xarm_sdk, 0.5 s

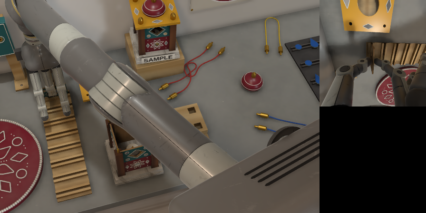R 769 202 883, -12 3 -99, -96 23 12, 4, tips 0 -14 176, 30 125 157, 0 13 178, -30 121 160. Base. Camera -81 334 1931, 50 -29 -82, -49 -87 1
arm.set_servo_cartesian([769.3, 202.1, 883.4, 173.0, -0.1, -103.6])
arm.set_gripper_position(23)
arm.move_thumb(0.0, -14.2, 176.0)
arm.move_index(30.3, 124.8, 156.7)
arm.move_middle(0.0, 13.3, 177.7)
arm.move_ring(-30.3, 121.1, 160.2)
base.move(0.0, 0.0, 0.0)

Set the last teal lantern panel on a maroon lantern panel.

arm.set_servo_cartesian([769.5, 201.4, 891.8, 173.0, -0.1, -103.6])
arm.set_gripper_position(0)
arm.move_thumb(0.0, 2.9, 168.5)
arm.move_index(30.3, 117.8, 162.7)
arm.move_middle(0.0, -11.5, 165.4)
arm.move_ring(-30.3, 119.5, 161.7)
base.move(0.1, 0.0, 0.0)
